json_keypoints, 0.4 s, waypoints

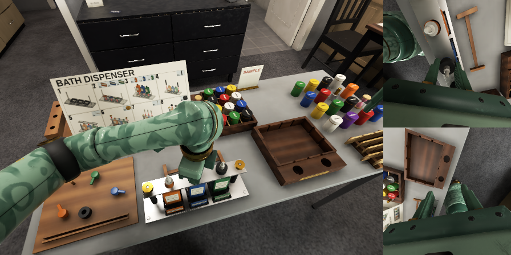R 415 -424 310, 1 1 -100, -71 -71 -1, 59. L 359 -11 141, 0 0 -100, 95 -30 0, 31. Base. Head 0 51. Camera 152 0 592, 63 0 -78, 0 -100 0
{"right": {"points": [414.4, -424.4, 430.1, 443.5, -395.9, 310.5, 387.5, -451.6, 309.7]}, "left": {"points": [359.7, -10.8, 260.7, 383.5, -18.8, 140.6, 334.7, -3.6, 140.8]}, "base": [0.0, 0.0, 0.000], "head": [-0.002, 0.889]}

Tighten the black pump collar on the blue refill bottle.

{"right": {"points": [414.9, -424.9, 429.8, 443.5, -396.3, 310.1, 387.6, -452.0, 309.5]}, "left": {"points": [358.9, -11.6, 262.0, 388.0, -21.2, 142.1, 329.8, -2.7, 142.0]}, "base": [0.0, 0.1, 0.000]}
